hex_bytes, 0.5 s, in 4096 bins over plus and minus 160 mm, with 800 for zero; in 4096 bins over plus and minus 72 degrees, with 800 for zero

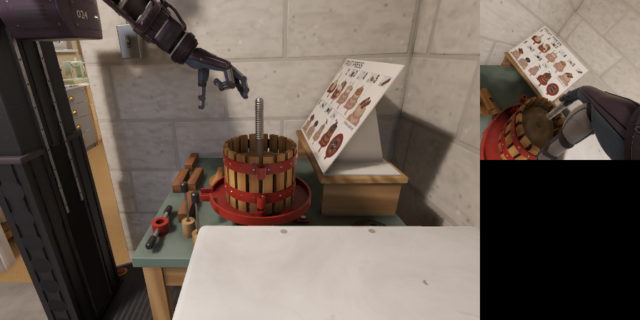R -41 101 611, 19 98 5, 96 -19 22, 81, tips 13 -10 103, 20 89 104, 5 88 106, -9 33 60, -18 32 55. Base. Camera 423, -1 38 93, 100 3 0

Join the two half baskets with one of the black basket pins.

7CF73B88582A7FF80045C8018CC80F7FE72F8127FF73E7FB8107FE7EC7FE7FF7F2800800800
